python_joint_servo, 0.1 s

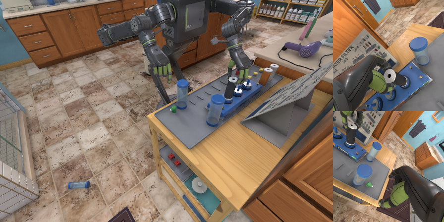R joints 126 107 -109 121 -100 73 -164, 363 -460 995, 1 1 -100, 100 -1 1, 52, tips 15 1 124, 15 92 126, 6 44 75, -10 40 66, -22 39 60. L joints 92 -14 -92 57 60 -71 67, 558 -188 955, 1 -1 -100, -98 19 -1, 34, tips 15 -20 124, 24 -69 125, 6 -68 125, -10 -43 56, -22 -42 51. Torso joints 386. Base. Camera 862 -816 1379, -57 42 -70, 62 78 -3
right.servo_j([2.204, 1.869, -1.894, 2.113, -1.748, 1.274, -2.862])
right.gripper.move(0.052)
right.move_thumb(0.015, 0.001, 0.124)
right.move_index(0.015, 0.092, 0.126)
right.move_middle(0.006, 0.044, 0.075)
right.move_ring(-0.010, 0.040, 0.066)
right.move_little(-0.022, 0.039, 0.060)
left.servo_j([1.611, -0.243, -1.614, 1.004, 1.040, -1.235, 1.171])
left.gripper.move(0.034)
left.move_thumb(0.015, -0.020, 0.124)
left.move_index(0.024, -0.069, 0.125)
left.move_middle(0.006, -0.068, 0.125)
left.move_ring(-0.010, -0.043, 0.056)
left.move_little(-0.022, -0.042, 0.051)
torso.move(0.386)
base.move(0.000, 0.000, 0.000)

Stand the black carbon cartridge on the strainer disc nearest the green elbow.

right.move_ring(-0.010, 0.041, 0.065)
left.servo_j([1.610, -0.243, -1.615, 1.003, 1.040, -1.234, 1.171])
left.gripper.move(0.019)
left.move_thumb(0.016, -0.033, 0.122)
left.move_index(0.023, -0.061, 0.123)
left.move_middle(0.006, -0.062, 0.123)
left.move_ring(-0.010, -0.043, 0.055)
left.move_little(-0.021, -0.042, 0.051)
